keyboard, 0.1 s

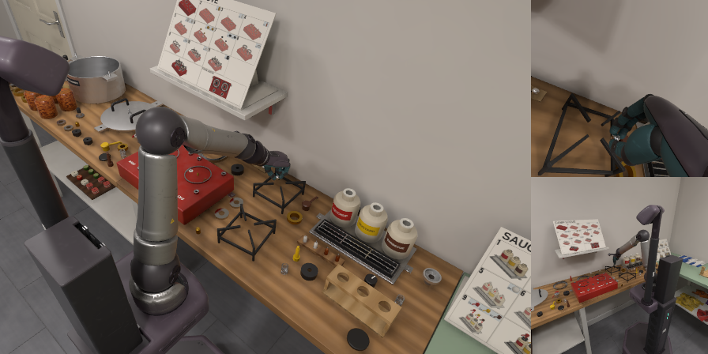R 79 814 960, 14 99 9, 83 -17 53, 6, tips 15 36 124, 23 57 125, 6 58 126, -10 43 56, -22 42 51. Base. Camera 942, 3 65 76, 100 -5 0

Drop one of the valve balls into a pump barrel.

> d14 r4 s10 q2 j1 x6
